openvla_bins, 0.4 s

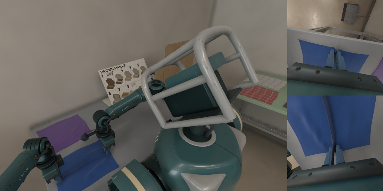R -183 280 725, -1 87 50, -62 -40 68, 8. L -358 353 610, 5 84 54, -62 -40 68, 8. Base. Camera 624, -2 -86 -52

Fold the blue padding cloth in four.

130 127 130 128 129 127 7 130 127 130 127 127 129 7 128 128 128
